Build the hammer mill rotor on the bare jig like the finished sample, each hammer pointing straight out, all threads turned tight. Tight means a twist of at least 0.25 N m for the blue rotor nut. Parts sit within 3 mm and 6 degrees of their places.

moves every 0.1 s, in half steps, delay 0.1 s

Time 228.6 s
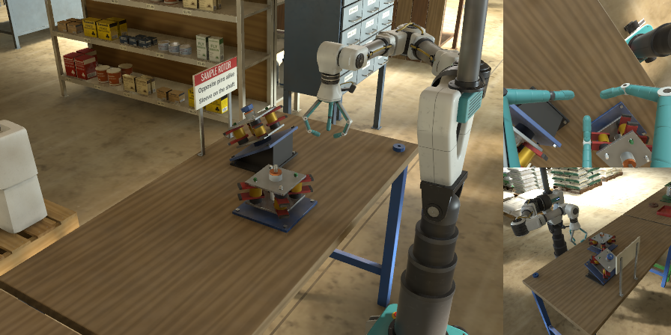C528 R566708685500600500474500403052t500468672i528516673m472516673e637638737

B486506441
B488504451
B491503462
B494502474
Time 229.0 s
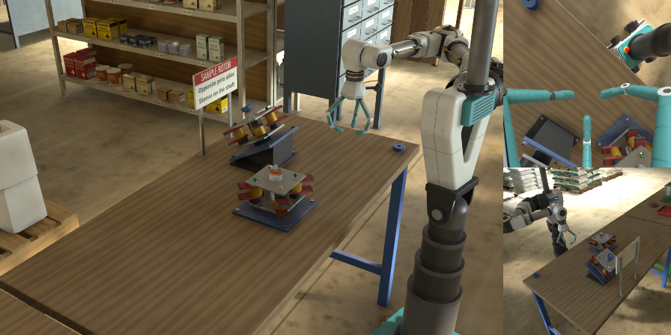C528 R585708690500600500459500409052t500468672i528516673m472516673e666639728

B497501487
hold
hold
hold
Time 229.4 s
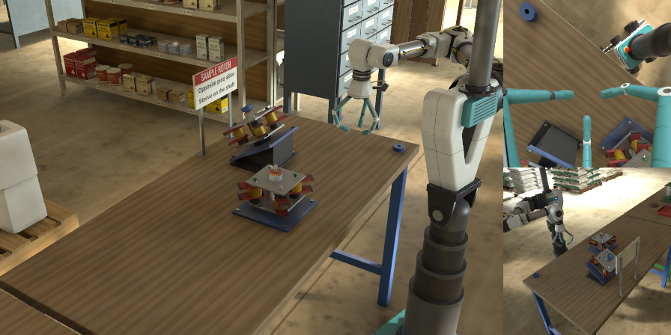C528 R589708691500600500455500411052t500468672i528516673m472516673e674639725

hold
R518508513500496500500
R539518532500492500500
R568534560500486500500
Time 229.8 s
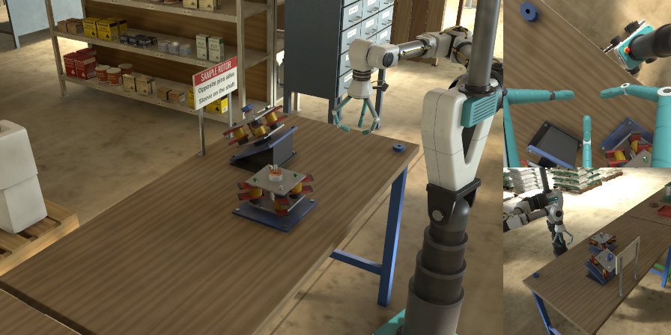C528 R590708692500600500456500410052t500468672i528516673m472516673e674639725

R592546579500478500500
R608556593500472500500
R615560599502466499500
R617560602502464499500e637516457
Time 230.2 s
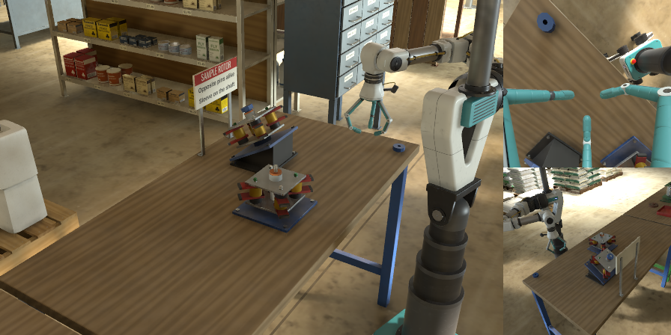C528 R604716705500600499467499405052t500468672i528516673m472516673e691643724

R618560604502462499500e624510453
R618562604502462499500
R617564602502464499500
R613564599502468499500
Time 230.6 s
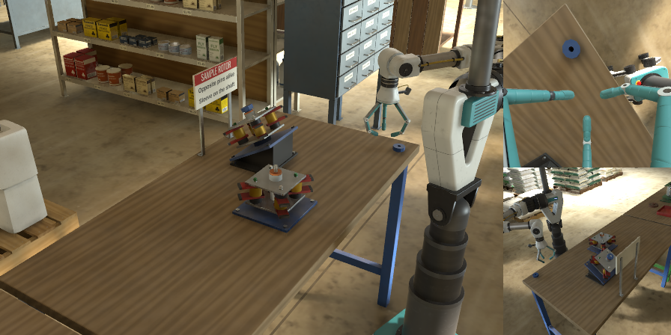C528 R622726722500600499487499401052t500468672i528516673m472516673e711645717

R605562592502474499500
R583556570502482499500
R558548547
R531536525
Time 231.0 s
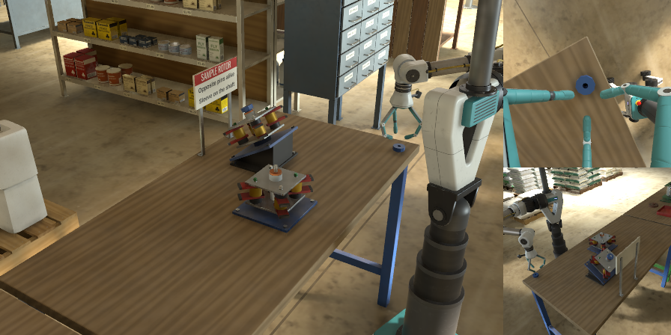C528 R637735735500600499500499400052t500468672i528516673m472516673e723647710

R514526511
R504514503
hold
hold
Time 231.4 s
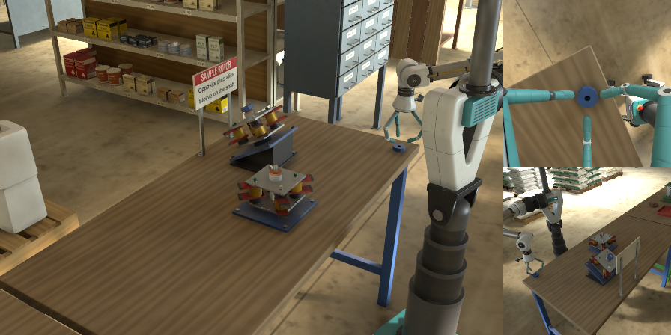C528 R641741739501600500502500400052t500468672i528516673m472516673e725648709

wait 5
R498496496
hold
hold
R497520495501498502500
R496542493
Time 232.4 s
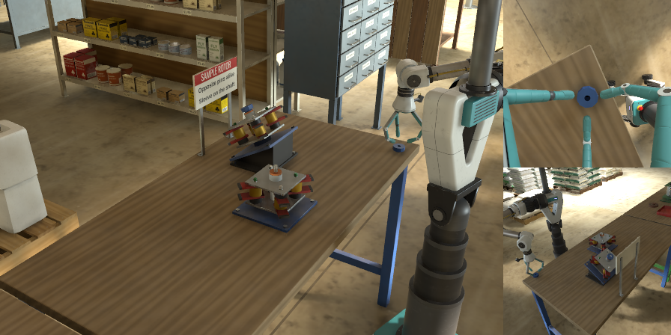C528 R641741739501600500502500400052t500468672i528516673m472516673e725648709

R497556495
R498552496
R499536498
hold
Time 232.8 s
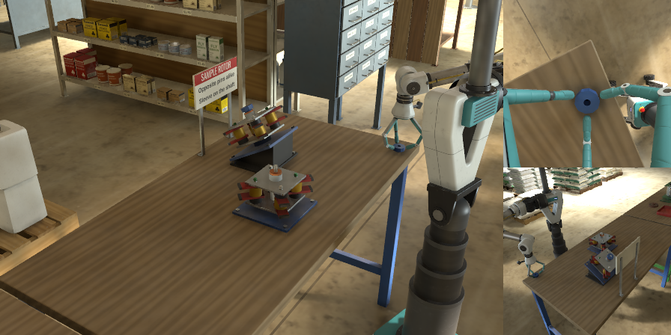C528 R640747738500600500503500400052t500468672i528516673m472516673e724650710

hold
hold
hold
Rt500503495i498499495m502499495
Rt500505495i496498495m504498495
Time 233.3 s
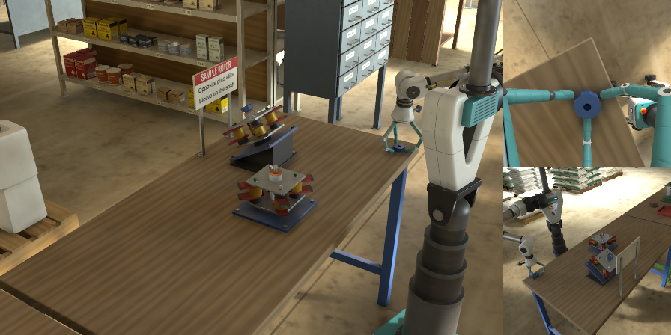C528 R640751738500600500503500400052t500468672i528516673m472516673e723650710

Ri496498496m504498496
Rt500504499i497498499m503498499
Rt500505500i499499500m505497500
Rt500501500
Rt500507496i491494495m508495496
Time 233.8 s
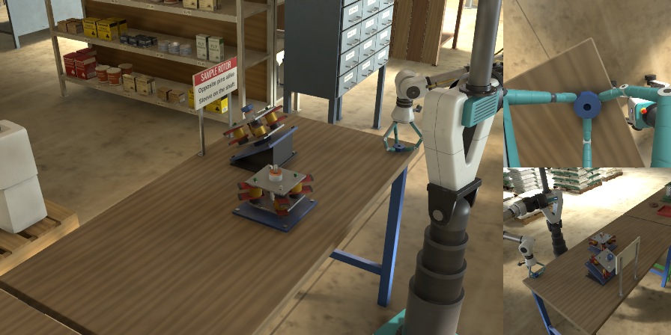C528 R640751738500600500503500400041t500474668i524514668m477513668e723650710

Rt500513492i483490491m515491491
R498496496t500515492i481490490m516491490
R493482490i482490491
R482468482500498500500t500513494
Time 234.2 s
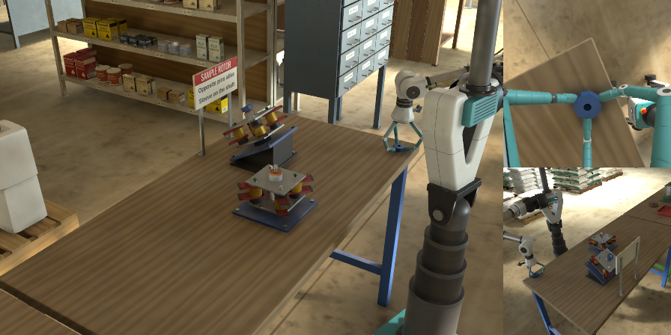C528 R640751738500600500503500400039t500476666i523514667m478513667e723650710

R453454461500492500500m516490490e482488514
R425446437500484500500
R399444417500472500500t500514493i480488489m519489489
R384444404500462500500t500516491i478487487m521488486
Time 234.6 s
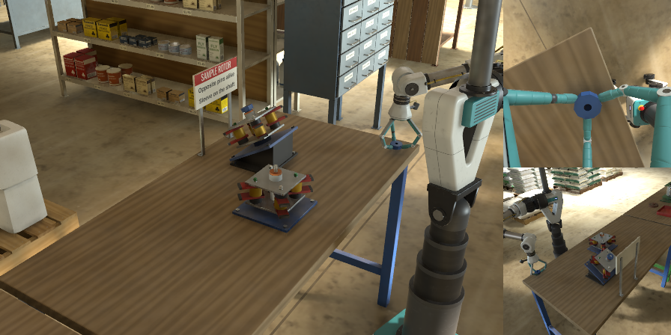C528 R634745733500600500506500400039t500476666i523514667m478513667e721649712

R377446399500452500500t500518490i476486486m523486485
R375450395500444500500
R375450395500434500500
R374452393500428500500t500517492e371494538
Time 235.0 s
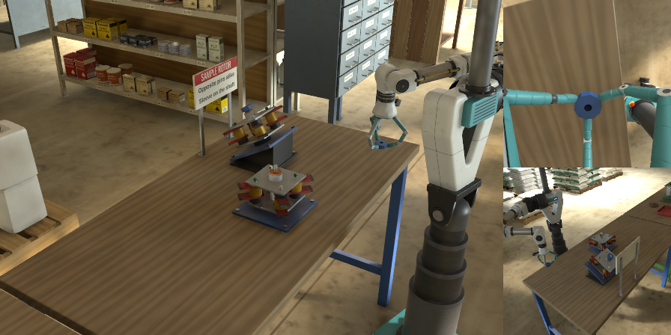C528 R616737718500600500529500404038t500477665i523514667m478513667e706650719

R374452393500422500500e364488533
R374452393500418500500e356482526
R375452395498414501500
R375454395498412501500
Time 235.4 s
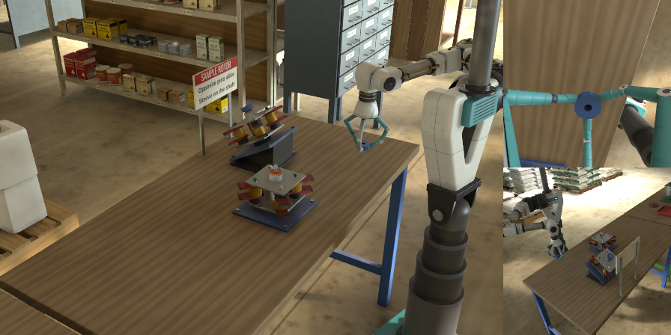C528 R596730702500600500565500424038t500477665i523514667m478513667e684649725

R375454395498410501500
R374454393500410500500i475486485m524486484
R374454393500412500500
R374454393501414502500e348476465
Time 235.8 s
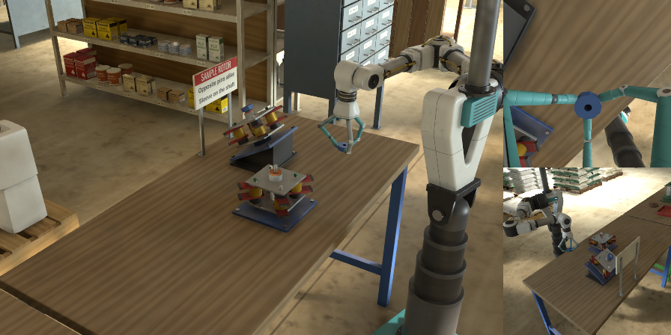C528 R576724685500600499593500464038t500477665i523514667m478513667e659646725

R374456393499416503500e351474454
R374456393499420503500e352474443
R374456393498424501500e359478435
R372456394501430502500e360480423
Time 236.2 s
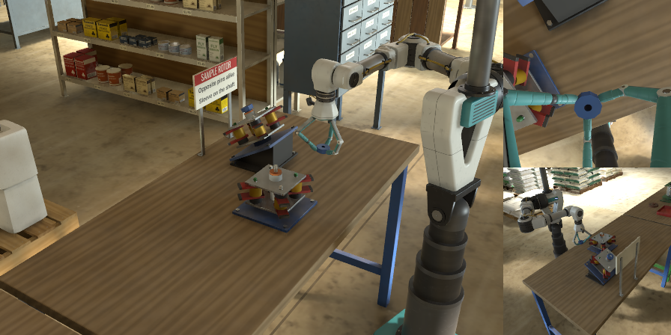C528 R556717669500600499599500510038t500477665i523514667m478513667e634642718

R374456393501438502500t500516493e367480415
R374460393501446502500e374482407
R378462396499456503500e382480401
R386466403499466503500
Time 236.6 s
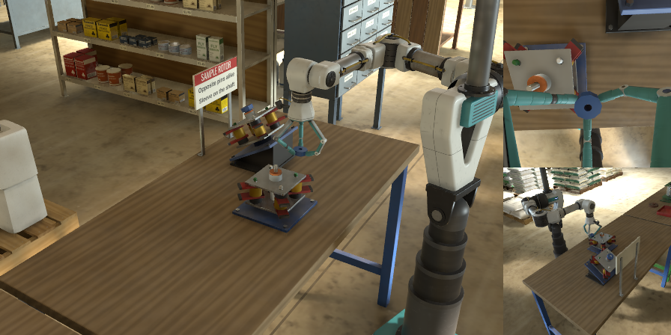C528 R536711652501600500589500545038t500476665i523514667m478513667e611639704

R411480422501478502500
R438494444501488502500
R466506468
R486510485m525487483
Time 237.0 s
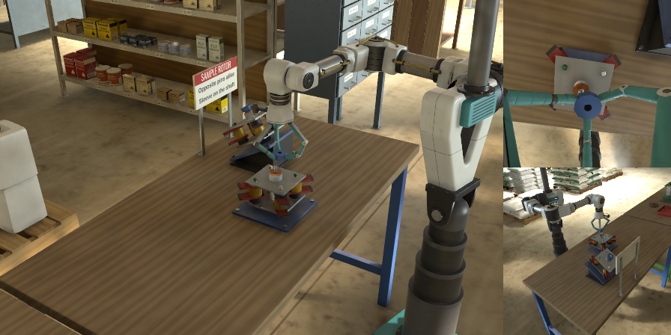C528 R520707639501600500581500558038t500476665i523514667m478513667e597637690

R495510494
hold
hold
hold
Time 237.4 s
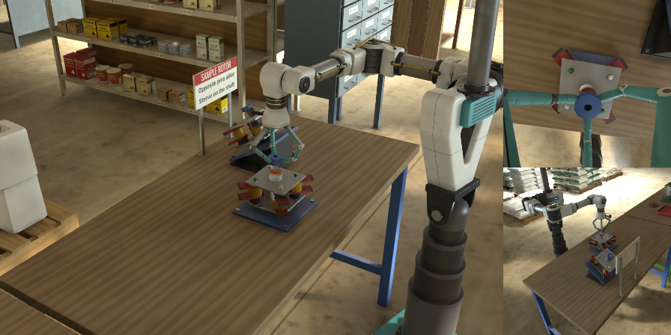C528 R518709637500600500581500559038t500476665i524514667m478513667e595638688

hold
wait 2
R504498498t500515494
hold
hold
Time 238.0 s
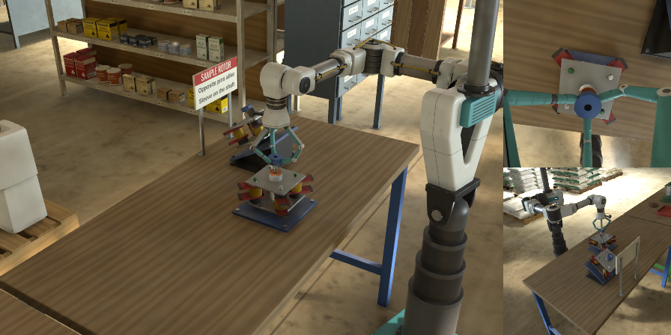C528 R518709637500600500581500558038t500476666i524514667m479513667e596638688

hold
hold
R503502496503500492500
R503508496507500487500
R503514496507500487500
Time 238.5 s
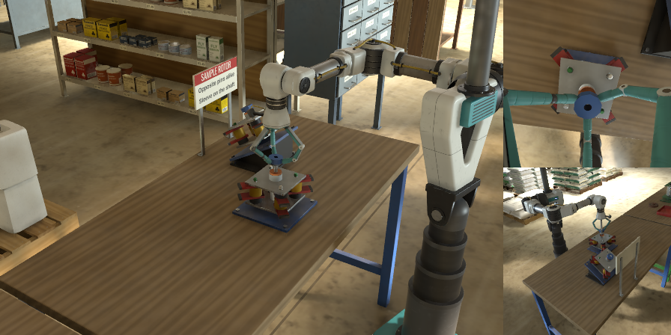C528 R519710637501600500581499558038t500476666i524514667m479513667e595638688

R500518496
R501524497
R501526497i474488484m524486482
R501520497
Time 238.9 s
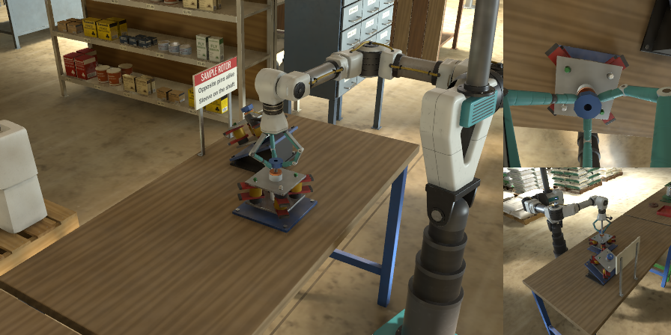C528 R519713637506600503581494558038t500476666i524514667m479513667e593639685

hold
hold
hold
hold
hold
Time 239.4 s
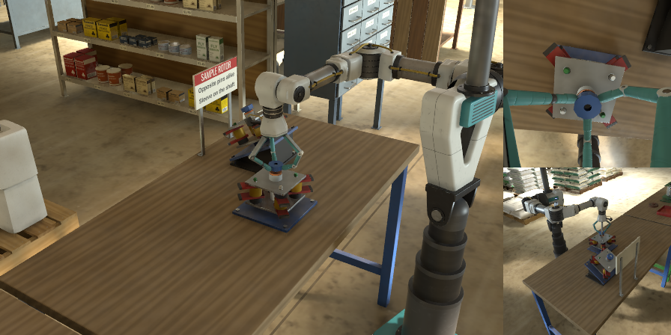C528 R519715637506600503581494558038t500476666i523514667m479513667e593641685

R502498499500548500500
R502498499500598500500e502500504
R502498499500640500500
R502498499500656500500e508498512
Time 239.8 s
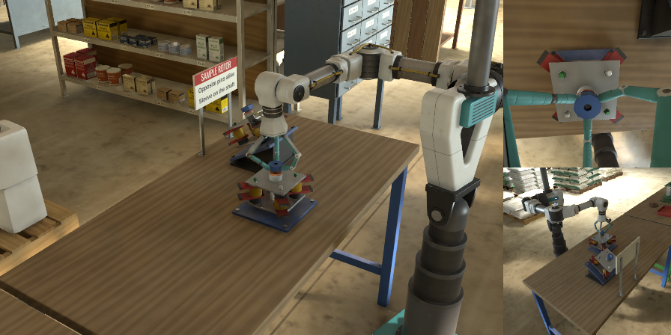C528 R519715637506600501591494541038t500476666i523514667m479513667e593641685

R502498499500662500500
R503500501499664498500e513498516
R503500501499664498500
R503498501500664500500
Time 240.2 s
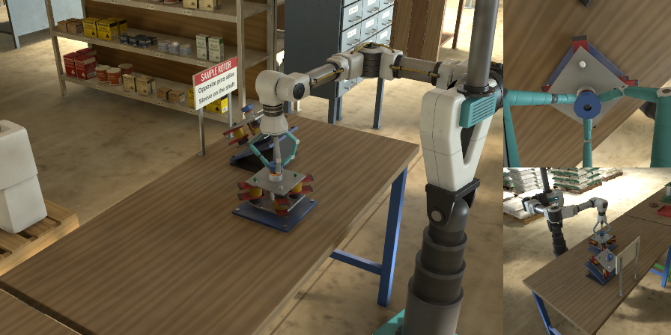C528 R519715637505600496585494448038t500476666i523514667m478513667e595641687

R503498501500666500500e517496520
R503498501500666500500
R503498501498666501500e513488516
R503498501498664501500t500515494i476486485m526487482
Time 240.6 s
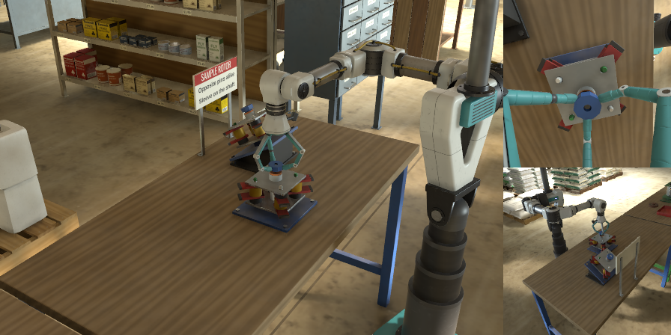C528 R518715637500600494513494401038t500476666i522514667m478513667e597640690

R504498500498664501500
R504498500498664501500
R506498499500664500500e504490503
R506498499500664500500
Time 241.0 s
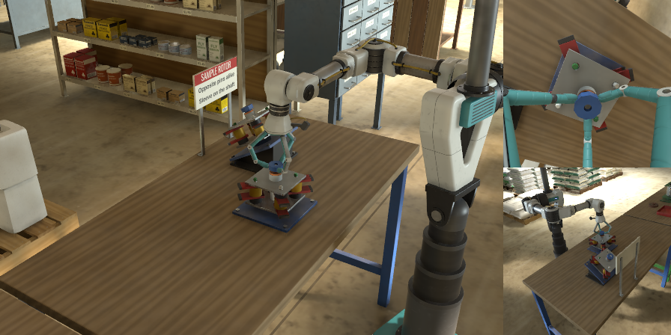C528 R518715637495600496431494428038t500476666i523514667m478514667e598638692

R506498499501664502500
R505498497501666502500e493488490
R505498497501666502500
R505498497501666502500
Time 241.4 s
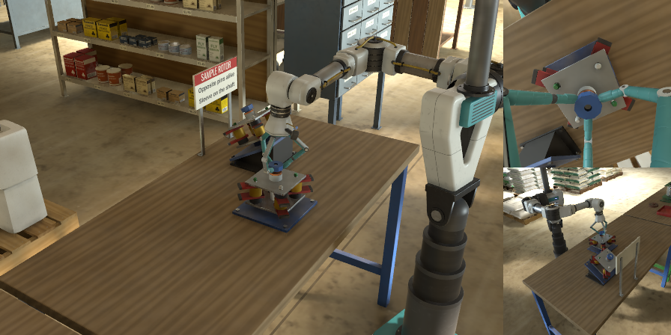C528 R518715638494600501400494498038t500477666i523514667m479515667e598637691

R505498497501664502500i475487485m524484481e487492484
R503498496501664502500
R503498496501664502500
R503498496503664501500e486498480
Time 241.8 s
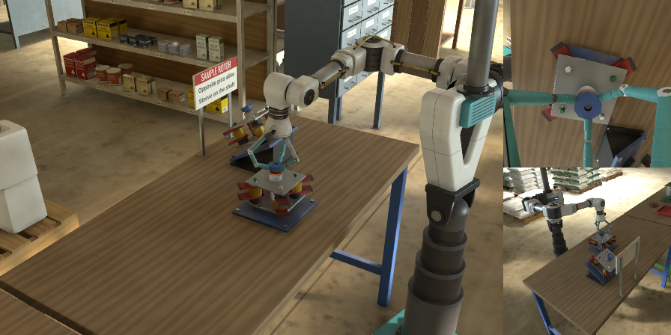C528 R519716638498600505446494584038t500476666i524514667m479514667e595635688

R503498496502664499500
R503498496502656499500e489492483
R503498496500616500500
hold
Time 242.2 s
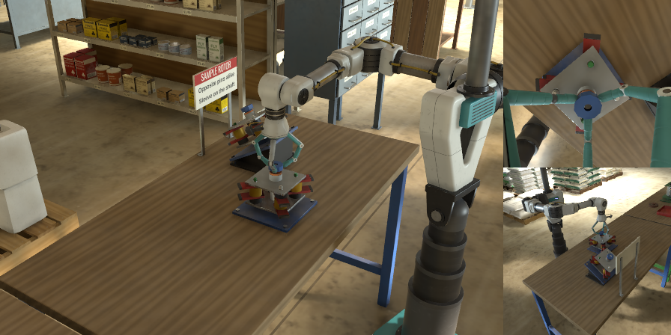C528 R519716638503600505529494595038t500476666i523514667m479514667e593635685

R504498498
hold
R504498498502502499500
hold
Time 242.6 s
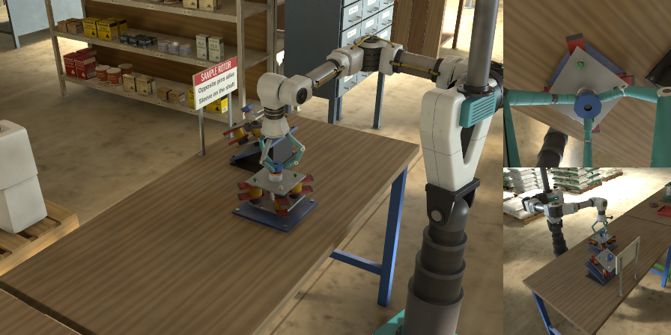C528 R519716637504600504547494588038t500476666i524514667m479514667e593634685

R504500498t500511496i479490489m519488487
Rt500504499i492496497m507496496
Rt500499500i500500501m500500501
Rt500499500i501501500m499501500
R504500498500488500500t500498500i502501500m498501500
R502500499498448501500t500498500i502501501m498501500
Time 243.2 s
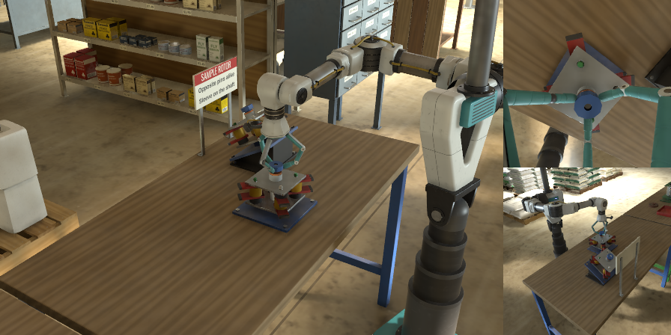C528 R519716637504600505548494588041t500474666i525515668m478514667e593634684

R502498499496402502500t500496503i503502507m496502502
R500498500495366503500t500497504i503501508e511510517
R500498500495348503500i501500503
R500498500494340501500t500499502i499499498m498500503
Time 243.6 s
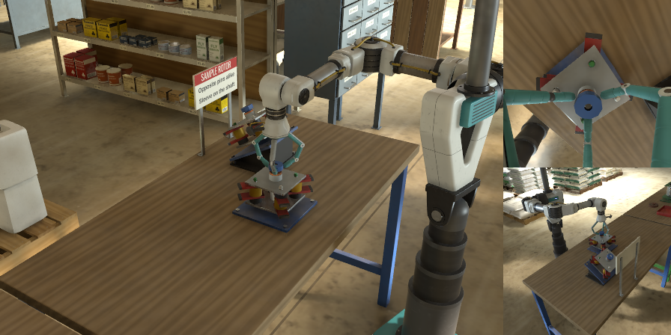C528 R519716637502600504509496600050t500470669i529517674m475516669e594636686

R499496498495336498500e507510510
R500498500496336497500
R500498500497336499500
R501498497499336498500e504506504
